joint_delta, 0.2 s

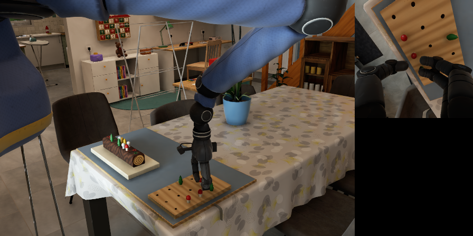R joints 80 67 -118 116 -56 -20 105, 520 -441 79, 0 0 -100, 87 49 0, 23, tips 0 -24 159, 15 22 160, -15 22 160. Torso joints 894. Camera -398 -737 670, 87 36 -34, 37 -93 -4

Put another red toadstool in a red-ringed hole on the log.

R492496500494508497497501t500500500i500500500m500500500
